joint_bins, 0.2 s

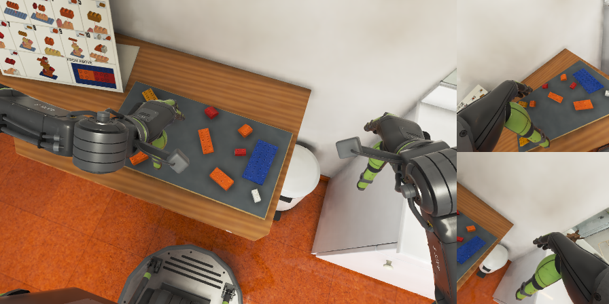R joints 73 59 -38 109 -113 100 -144, 489 -315 1063, 0 0 -100, 100 0 0, 96, tips 15 -12 123, 21 106 124, 4 106 125, -13 107 122, -28 104 102. L joints 95 32 -76 125 65 -101 87, 422 64 1006, 0 0 -100, -100 0 0, 96, tips 15 12 123, 21 -106 124, 4 -106 125, -13 -107 122, -28 -104 102. Torso joints 355. Base. Camera 230 -133 1563, 34 12 -93, 32 -95 0

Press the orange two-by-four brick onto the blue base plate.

129 128 128 129 128 129 129 255 128 128 128 128 128 128 128 128 128 128 128 128 128 128 128 128 129 128 129 128 128 128 255 128 128 128 128 128 128 128 128 128 128 128 128 128 128 128 128 146 104 128
